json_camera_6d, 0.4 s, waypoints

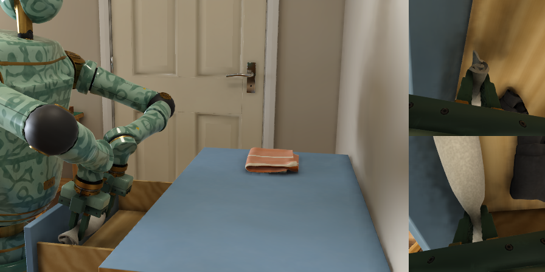R -319 243 1215, -27 93 25, 94 32 -14, 14. L -283 211 1369, -27 93 26, 94 31 -13, 13. Base. Camera 1217, 1 -98 -21
{"right": {"position": [-0.319, 0.243, 1.215], "rotation": [0.207, -0.199, 0.958, 0.939, 0.315, -0.137], "gripper": 0.014}, "left": {"position": [-0.283, 0.211, 1.369], "rotation": [0.198, -0.211, 0.957, 0.941, 0.313, -0.126], "gripper": 0.013}, "base": [0.000, 0.000, 0.000]}

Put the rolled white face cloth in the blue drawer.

{"right": {"position": [-0.332, 0.303, 1.230], "rotation": [0.207, -0.202, 0.957, 0.939, 0.317, -0.137], "gripper": 0.008}, "left": {"position": [-0.297, 0.270, 1.386], "rotation": [0.197, -0.210, 0.958, 0.942, 0.312, -0.125], "gripper": 0.007}, "base": [0.000, 0.000, 0.000]}
